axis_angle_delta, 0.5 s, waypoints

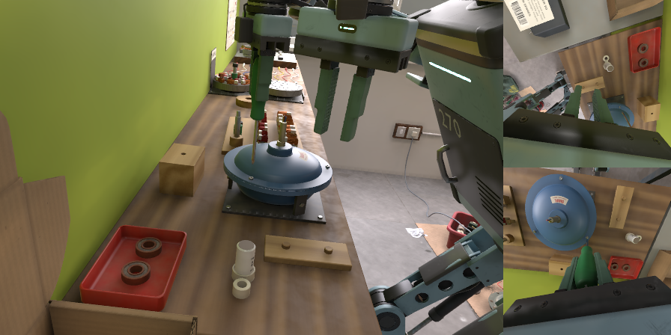R 493 54 239, 0 0 -100, -33 94 0, 27. L 399 268 258, 1 -1 -100, 87 -50 1, 22. Base. Camera 484 689 387, 1 -91 -42, -99 -5 9

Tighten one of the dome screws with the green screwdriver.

right position: -0.1 0.0 -2.5; rotation: 0.01 -0.04 -1.00 4.4; gripper: 0.0
left position: 0.0 0.0 0.0; rotation: -0.64 0.05 -0.77 0.2
base: -0.1 0.0 0.0
